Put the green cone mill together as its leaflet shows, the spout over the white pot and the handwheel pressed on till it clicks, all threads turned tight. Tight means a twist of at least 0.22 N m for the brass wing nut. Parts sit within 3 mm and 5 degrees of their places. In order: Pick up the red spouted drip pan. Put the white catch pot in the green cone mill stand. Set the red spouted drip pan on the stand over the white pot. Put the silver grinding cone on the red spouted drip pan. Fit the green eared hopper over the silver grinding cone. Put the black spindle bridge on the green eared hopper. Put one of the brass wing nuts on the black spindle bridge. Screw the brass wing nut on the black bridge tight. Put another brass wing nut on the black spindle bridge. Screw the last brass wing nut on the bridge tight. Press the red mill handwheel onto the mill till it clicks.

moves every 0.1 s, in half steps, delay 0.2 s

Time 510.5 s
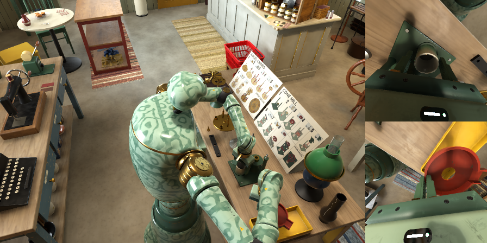C543 R574758380500600500590500456004e547699310 L567783449500600501441500580066e549708512

R461494597499568498500 L493448522500498500500
R459494598501570497500 L482440545
R459494598501572497500 L471446569501496502500
R465494600499572498500e590542634 L462460585501496502500
R478494601500574500500e583516642 L459470594501496502500
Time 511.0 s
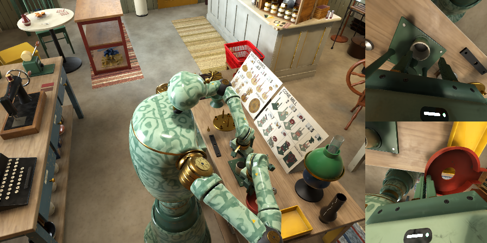C543 R565756401501600500555499416004e561708323 L564771456501600501440500580066e549700519

R494496600499576498500e575494640 L457472595501496502500
R513498597499576498500e560486633 L457470595501494502500
R532498593499576498500e547484622 L457470595501494502500
R554498589499576498500e535482611 L457470595501496502500
R568500585499574498500e525482603 L457472595501496502500
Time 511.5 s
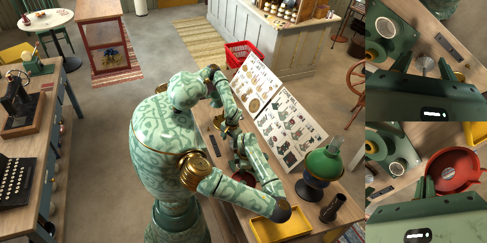C543 R562754430501600499482499402004e580712357 L552761483501600501436501577066e533689547

R574502583500572500500e517482599 L464474598501494502500
R577502581500572500500e513480597 L471476602502494503500
R577502581499572498500e507480598 L484484606502494503500
R574500576501566497500e502480594 L496492608501496502500
R548500548502542499500e499482568 L514500608501496502500
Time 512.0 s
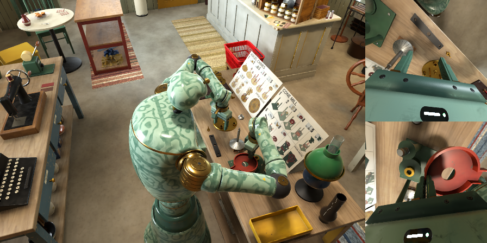C543 R580754452499600498425498434004e583709378 L543754509501600500432500574066e506686566

R522502515500516500500 L525506608501494502500
L533508605501494502500
R507502496 L536512606501496502500
L538514606503496501500
R504500499499500503500 L538512606502494499500
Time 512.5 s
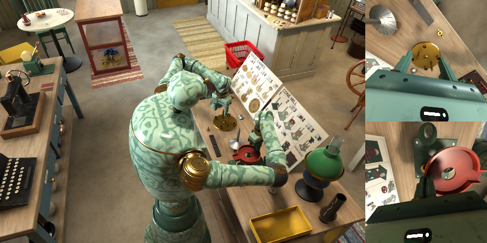C543 R585754458500600499414499449004e583707384 L548754534500600500430500571066e492688570

L537512605502494499500
L537512605502494499500
L540512605
R503502498499500503500 L536512598502496499500
L524510563
